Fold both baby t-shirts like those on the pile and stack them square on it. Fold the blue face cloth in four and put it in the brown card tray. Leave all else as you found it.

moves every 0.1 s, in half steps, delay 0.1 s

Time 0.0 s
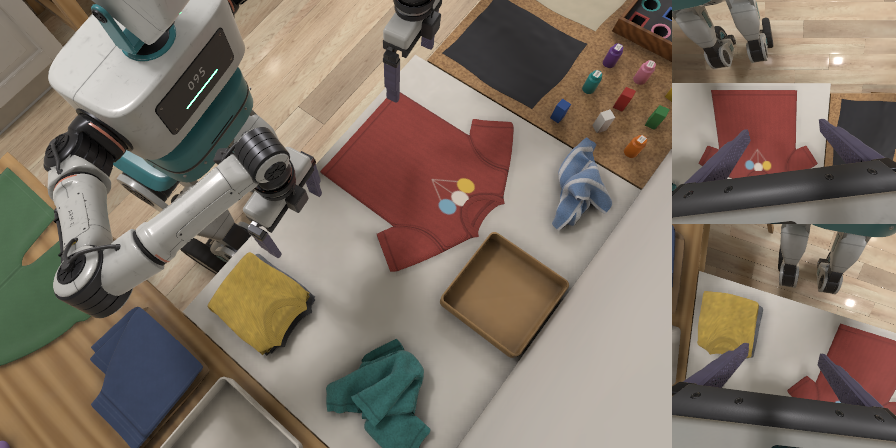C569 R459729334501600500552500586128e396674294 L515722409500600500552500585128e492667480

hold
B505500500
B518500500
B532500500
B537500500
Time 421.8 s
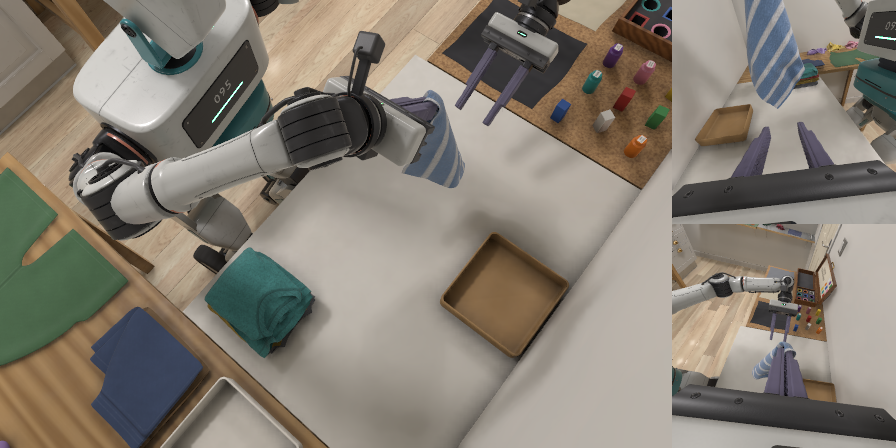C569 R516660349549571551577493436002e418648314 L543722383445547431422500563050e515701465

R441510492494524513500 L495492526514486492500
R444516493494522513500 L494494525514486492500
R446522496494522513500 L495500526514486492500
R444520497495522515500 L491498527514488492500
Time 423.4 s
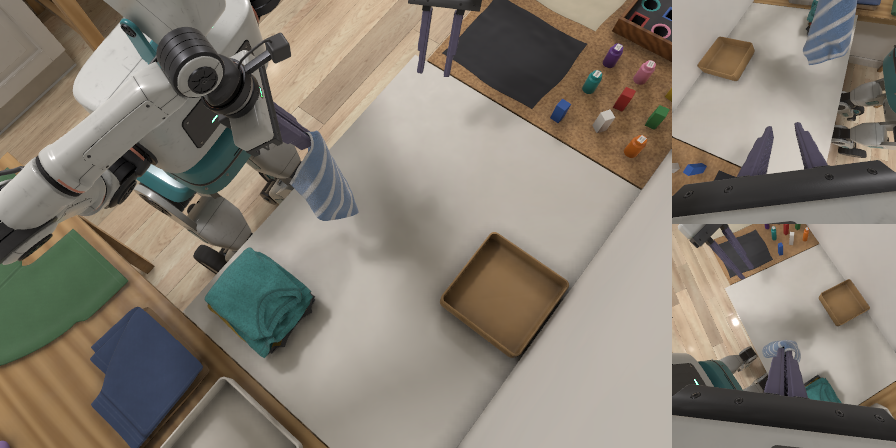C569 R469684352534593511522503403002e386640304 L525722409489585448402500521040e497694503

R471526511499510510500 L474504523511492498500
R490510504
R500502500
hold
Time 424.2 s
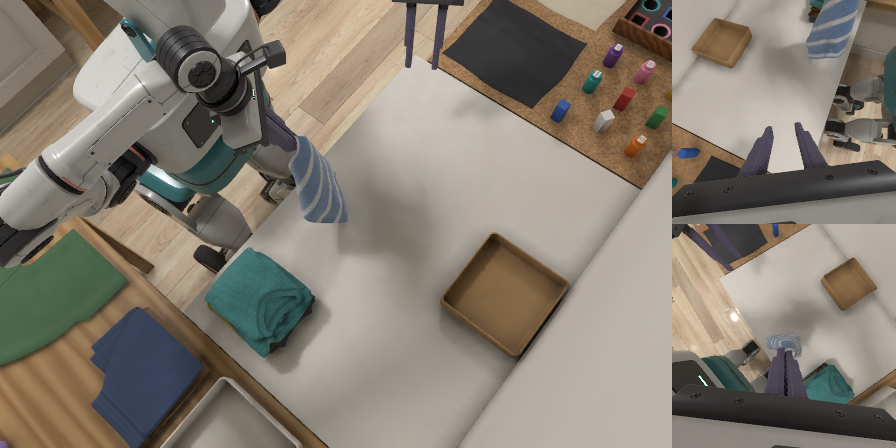C569 R464688353529595508516504401002e386641304 L521723413493588453401500516040e495694506

hold
hold
hold
hold
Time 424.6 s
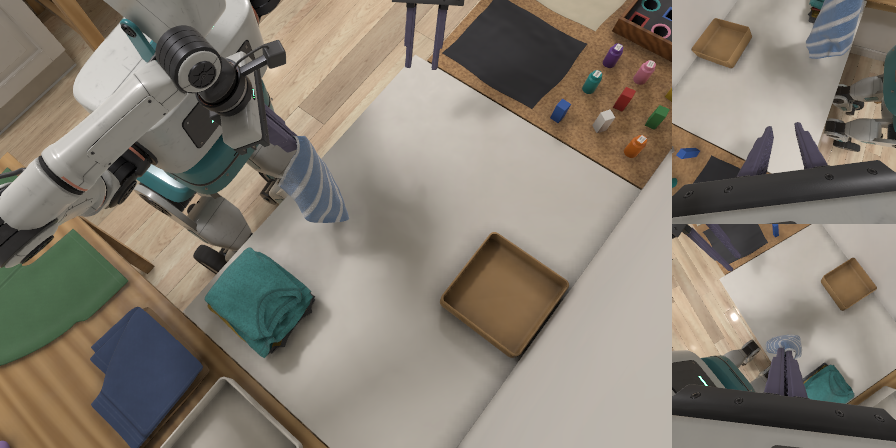C569 R464688353529595508516504401002e386641304 L521723413492588453401500516040e495694506

hold
hold
hold
hold
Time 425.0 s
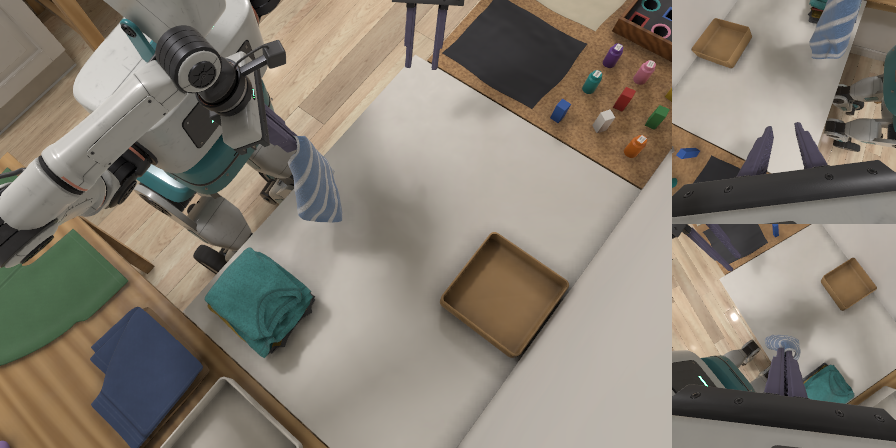C569 R464688353529595508516504401002e386641304 L521723413492588453401500516040e495694506

hold
hold
hold
hold
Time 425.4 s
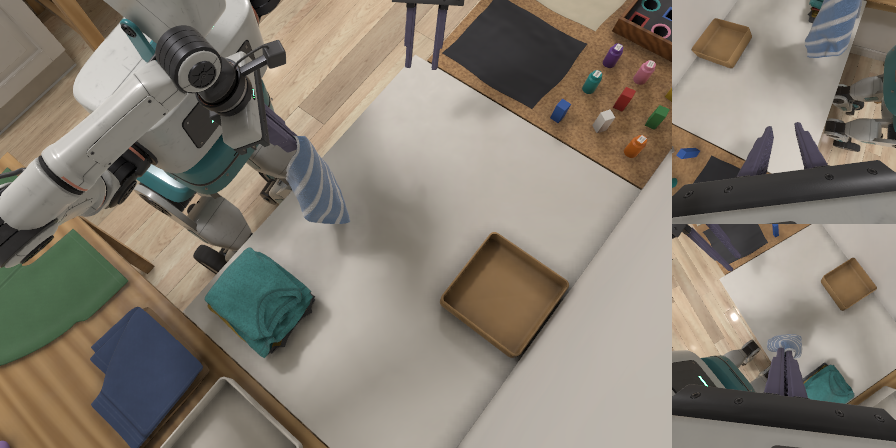C569 R464688353529595508516504401002e386641304 L521723413492588453401500516040e495694506

hold
hold
hold
hold
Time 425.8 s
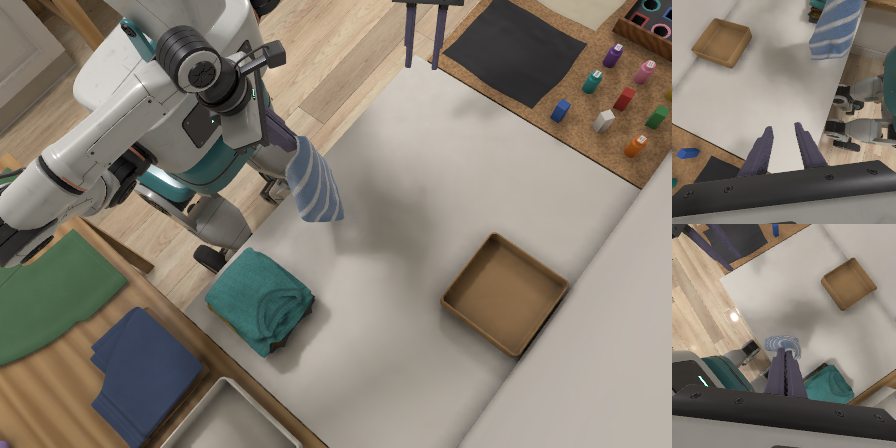C569 R464688353529595508516504401002e386641304 L521723413492588453401500516040e495694506

hold
hold
hold
hold
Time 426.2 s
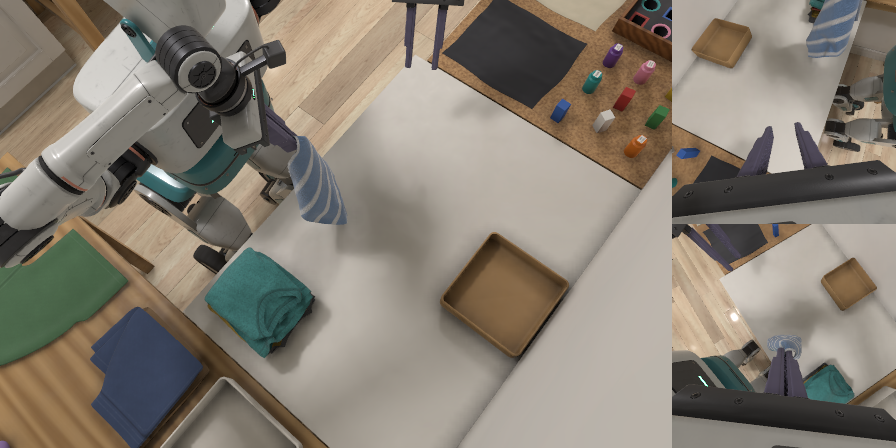C569 R464688353529595508516504401002e386641304 L521723413492588453401500516040e495694506

hold
hold
hold
hold
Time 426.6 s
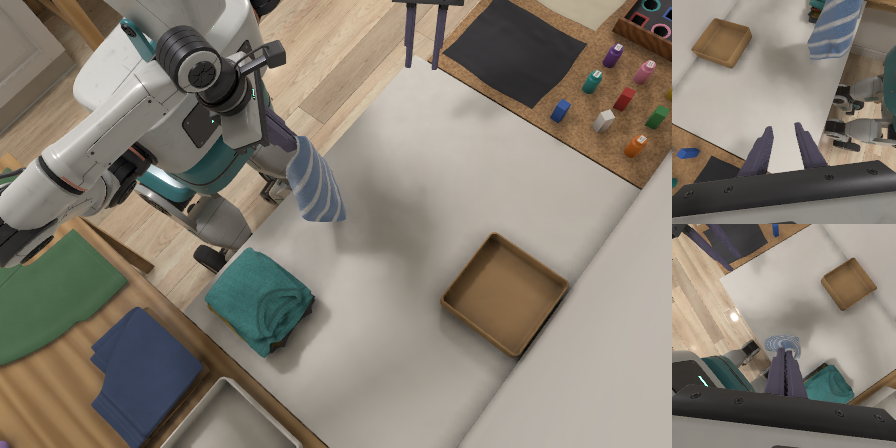C569 R464688353529595508516504401002e386641304 L521723413492588453401500516040e495694506

hold
hold
hold
hold
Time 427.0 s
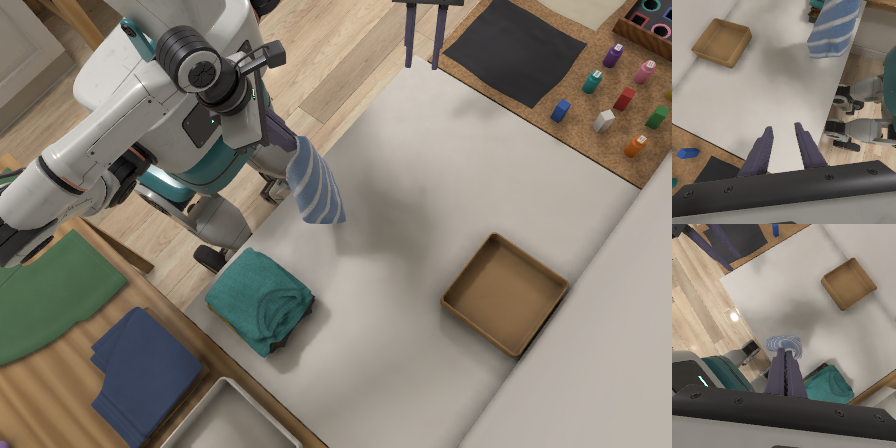C569 R464688353529595508516504401002e386641304 L521723413492588453401500516040e495694506

hold
hold
hold
hold
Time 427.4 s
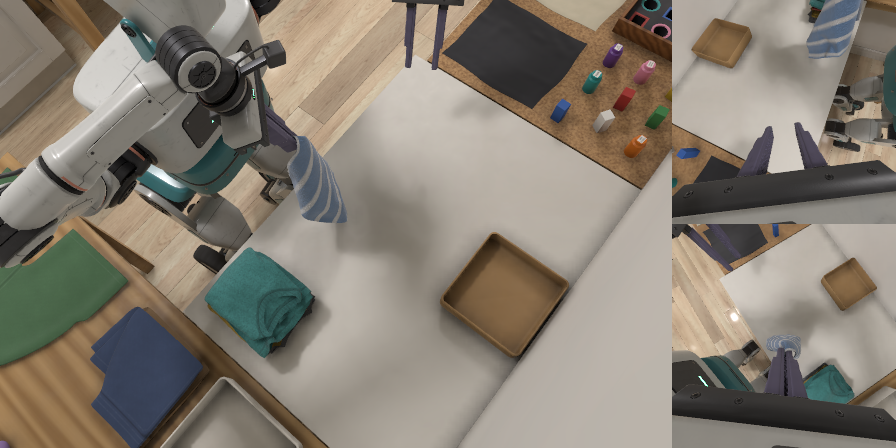C569 R464688353529595508516504401002e386641304 L521723413492588453401500516040e495694506

hold
hold
hold
hold
